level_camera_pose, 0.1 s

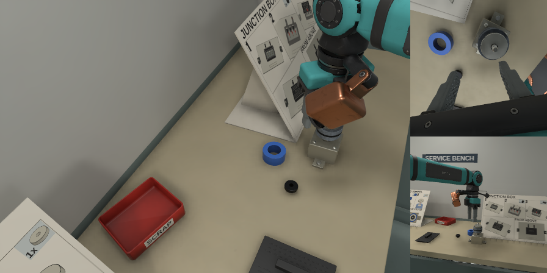R 187 429 450, -1 100 -1, 99 1 14, 61. Camera 566, -8 71 70, 99 11 0
R547607362499600499599501514061

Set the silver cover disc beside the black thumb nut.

R553611369500600500600500509061
